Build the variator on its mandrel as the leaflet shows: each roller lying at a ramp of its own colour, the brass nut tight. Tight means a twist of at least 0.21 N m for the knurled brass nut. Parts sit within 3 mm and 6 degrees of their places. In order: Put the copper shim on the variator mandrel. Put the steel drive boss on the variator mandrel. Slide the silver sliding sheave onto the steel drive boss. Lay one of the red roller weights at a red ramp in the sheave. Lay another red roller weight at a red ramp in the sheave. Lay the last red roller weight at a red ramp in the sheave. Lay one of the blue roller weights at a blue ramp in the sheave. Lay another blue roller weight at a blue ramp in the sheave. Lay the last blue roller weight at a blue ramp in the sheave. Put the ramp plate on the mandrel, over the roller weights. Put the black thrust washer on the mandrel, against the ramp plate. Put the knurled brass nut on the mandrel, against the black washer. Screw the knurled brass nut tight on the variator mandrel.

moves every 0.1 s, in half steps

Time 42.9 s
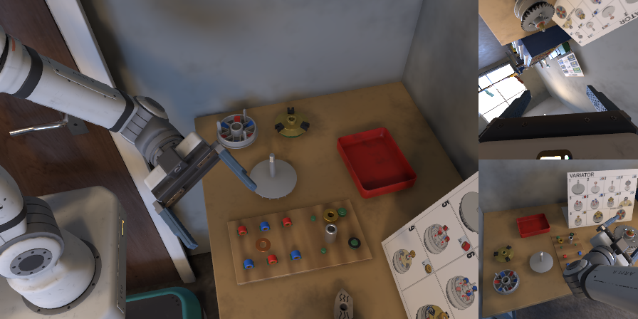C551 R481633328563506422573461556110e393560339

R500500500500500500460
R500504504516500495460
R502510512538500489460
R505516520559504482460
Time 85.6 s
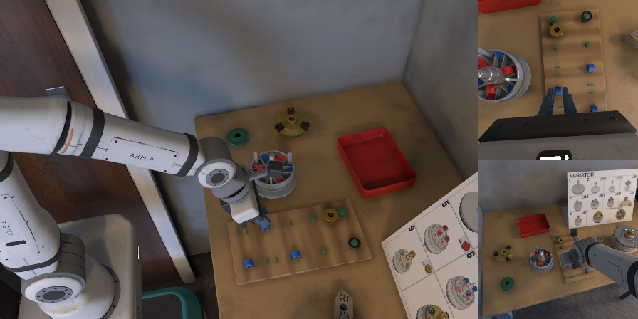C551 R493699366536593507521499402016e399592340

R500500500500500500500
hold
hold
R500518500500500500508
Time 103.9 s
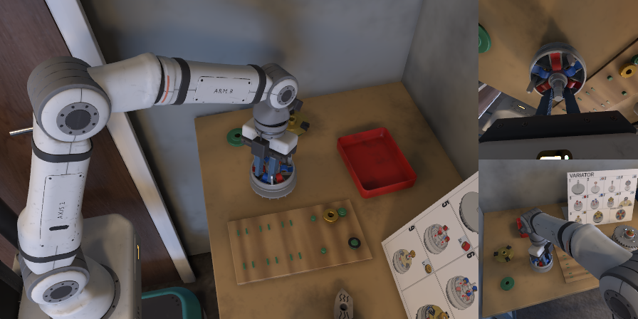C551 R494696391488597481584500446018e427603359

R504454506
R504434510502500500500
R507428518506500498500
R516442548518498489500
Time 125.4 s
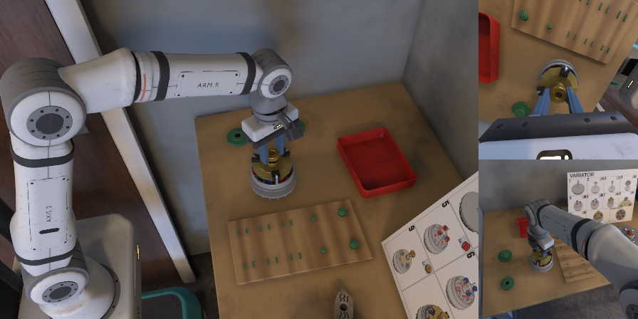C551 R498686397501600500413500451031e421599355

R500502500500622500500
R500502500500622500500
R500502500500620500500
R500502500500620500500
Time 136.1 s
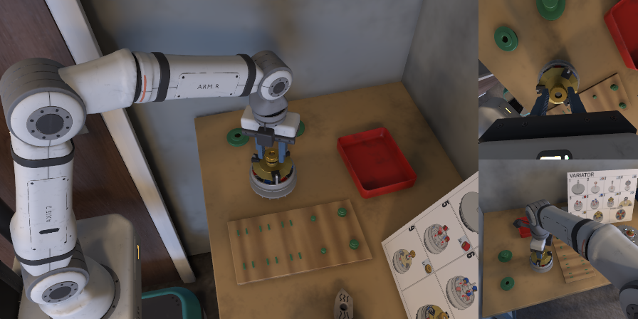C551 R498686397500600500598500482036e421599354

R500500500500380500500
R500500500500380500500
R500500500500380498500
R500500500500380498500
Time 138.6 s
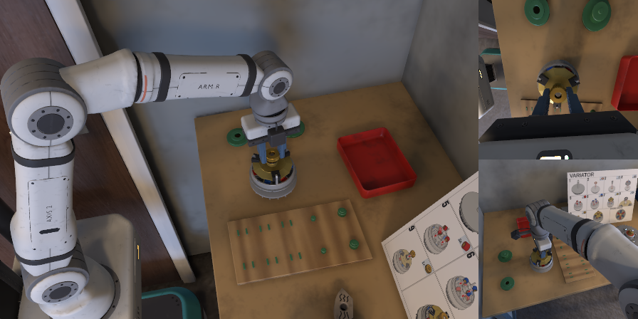C551 R498687397500600500597500523031e421599355

R500498500500620500500
R500498500500620500500
R500498500500618500500
R500498500500618500500
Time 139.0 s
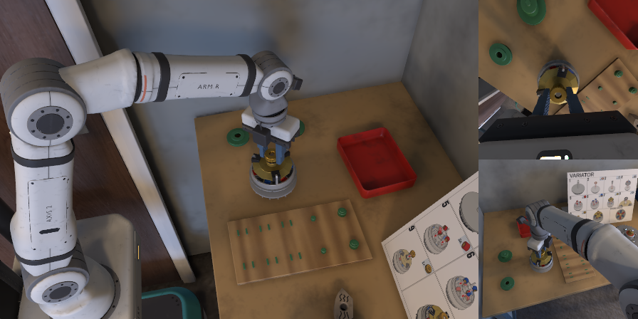C551 R498687397501600500586499448031e421599354

R500498500500620500500
R500500500500620500500
R500500500500620500500
R500500500500620502500
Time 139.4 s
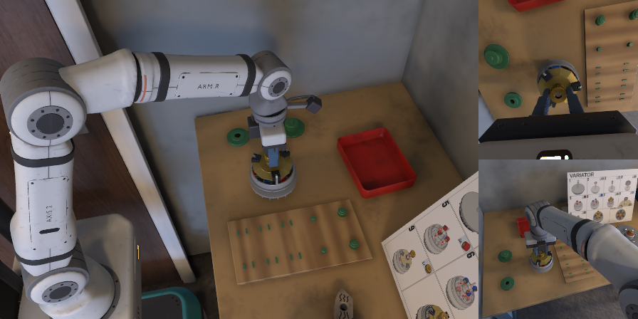C551 R498687397501600500503500400031e421599355

R500498500500620502500
R500498500500620500500
R500498500500620500500
R500498500500618500500
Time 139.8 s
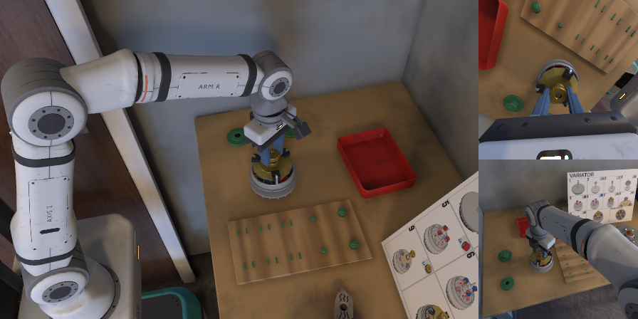C551 R498687397500600500424500435031e421599355

R500500500500618500500
R500500500500620500500
R500500500500620500500
R500500500500620500500
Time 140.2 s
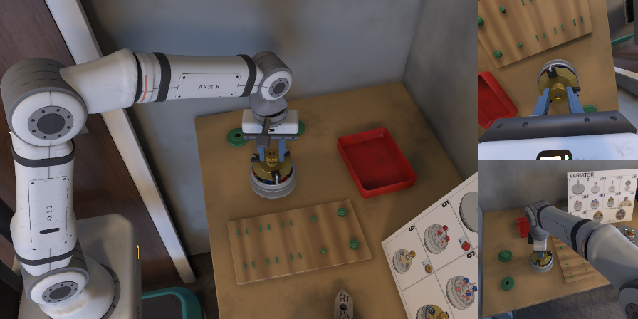C551 R498687397500600500401500517031e421599355

R500500498500620500500
R500498500500612500500
R500498500500570500500
R500498500500526500500
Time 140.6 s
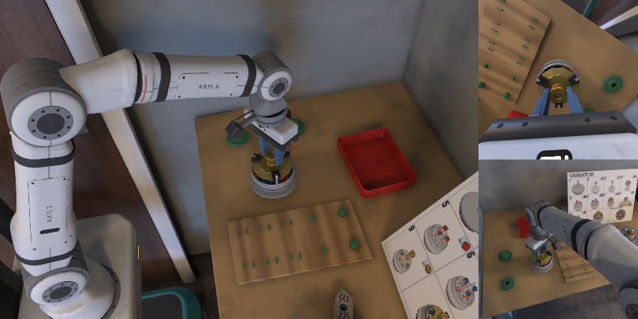C551 R498687397501600500431501573031e421599355

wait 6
R500496500
hold
hold
R500496500500500500515
R500496500500500500505
hold
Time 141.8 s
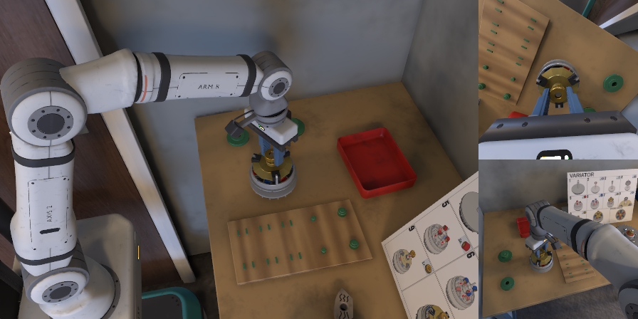C551 R498687398501600500432501573036e421599355

hold
hold
hold
R500502498500474500500
R500500498500426500500
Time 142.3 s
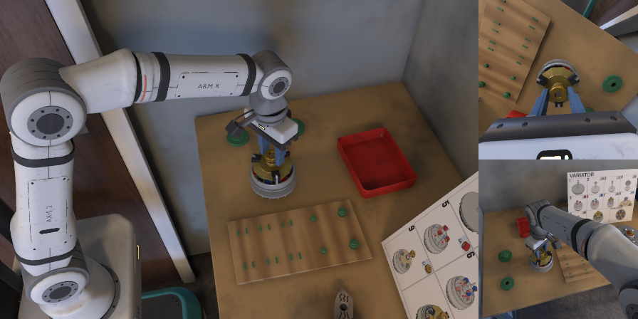C551 R498686397501600500427501568036e421599355

R500500500500392500500
R500500500500382500500
R500500500500382500500
R500500500500382500500
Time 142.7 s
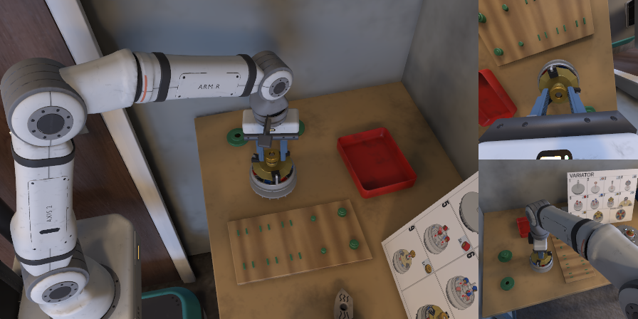C551 R498687397501600500400500492036e421599355

R498500500500380500500
R498500500500380500500
R500498500500380500500
R500498500500380500500
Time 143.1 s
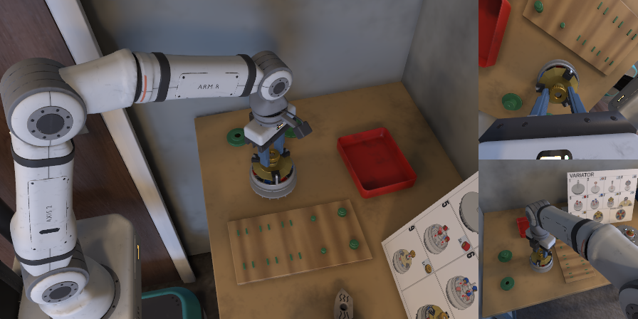C551 R498686397500600500444500417036e421599355

R500500500500380500500
R500500500500382500500
R500500500500382500500
R500500500500380500500
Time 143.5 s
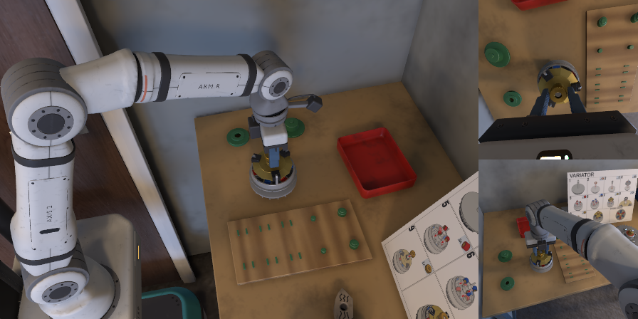C551 R498686397500600500528500404036e421599355

R500500500500380500500
R500500500500380500500
R500500500500380500500
R500498500500380500500
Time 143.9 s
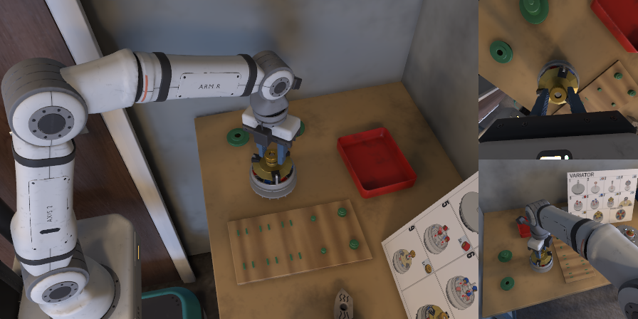C551 R498687397500600500592500461036e421599355

R500498500500382498500
R498500500500382498500
R498500500500380500500
R500500500500380500500
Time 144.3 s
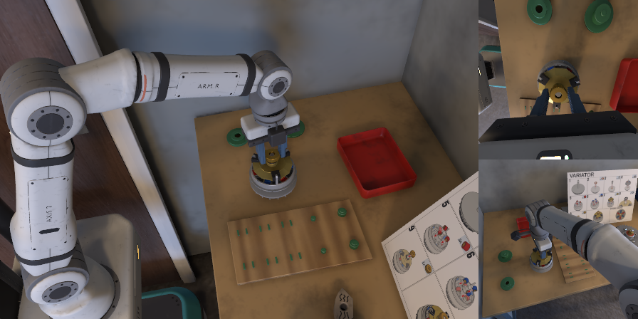C551 R498687397501600500593500537036e421599355

R502500498500380500500
R500500498500382500500
R500500500500382500500
R500500500500380500500
